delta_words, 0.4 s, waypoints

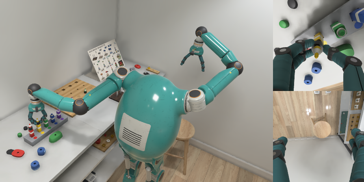R 444 663 1380, 0 100 0, -85 0 52, 126, tips 0 -75 146, 12 74 147, -12 74 147. L -528 1001 1095, -4 100 -4, 91 5 40, 14, tips 0 16 145, 12 -16 146, -12 -15 146. Base. Camera 1896, 5 55 84, 100 -9 0

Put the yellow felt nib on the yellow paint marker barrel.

R right 0 L up 1 ccw 1 open 2t500502500i500498500m500498500 B500500500
